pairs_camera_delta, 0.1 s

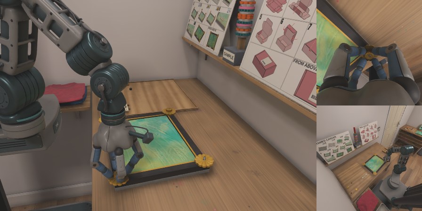R -110 179 685, 0 90 44, -95 14 -29, 30, tips 0 -26 156, 24 0 156, 0 23 156, -24 0 156. Base. Camera 520, 1 -90 -44

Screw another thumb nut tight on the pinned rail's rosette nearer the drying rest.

position x=-5 y=-33 z=+4 rotation rx=+0.0 ry=-6.3 rz=-3.1 grip=+4 thumb thumb_x=+0 thumb_y=-1 thumb_z=+0 index index_x=+3 index_y=+0 index_z=+1 middle middle_x=+0 middle_y=+3 middle_z=+1 ring ring_x=-2 ring_y=+0 ring_z=+1 | base forward=+0 left=+0 turn_left=+0.0
